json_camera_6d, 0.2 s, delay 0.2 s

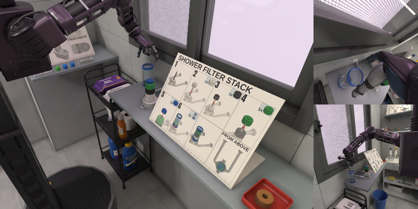R -47 -236 1072, 0 81 58, 93 22 -31, 81, tips 12 -9 104, 20 88 105, 5 88 105, -8 34 55, -18 33 50. Base. Camera 587, -1 -81 -58
{"arm": {"position": [-0.047, -0.236, 1.072], "rotation": [0.379, -0.541, 0.751, 0.925, 0.220, -0.309], "gripper": 0.081, "thumb": [0.012, -0.009, 0.104], "index": [0.020, 0.088, 0.105], "middle": [0.005, 0.088, 0.105], "ring": [-0.008, 0.034, 0.055], "little": [-0.018, 0.033, 0.050]}, "base": [0.000, 0.000, 0.000]}

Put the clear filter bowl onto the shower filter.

{"arm": {"position": [-0.047, -0.222, 1.080], "rotation": [0.380, -0.541, 0.751, 0.925, 0.220, -0.309], "gripper": 0.072, "thumb": [0.012, -0.001, 0.105], "index": [0.020, 0.082, 0.106], "middle": [0.005, 0.084, 0.105], "ring": [-0.008, 0.034, 0.055], "little": [-0.018, 0.033, 0.049]}, "base": [0.000, 0.000, 0.000]}
